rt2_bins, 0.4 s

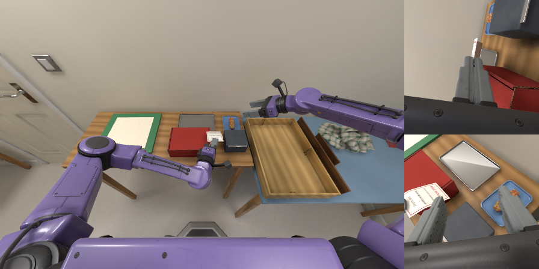R 607 -221 248, 46 68 -57, 83 -56 0, 70. L 496 -61 145, 92 -33 -21, -23 0 -97, 0. Base. Head 0 52. Camera 126 0 666, 62 0 -78, 0 -100 0

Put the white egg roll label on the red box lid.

0 128 128 128 128 128 128 65 140 192 129 128 128 128 254 128 128 128 128 128
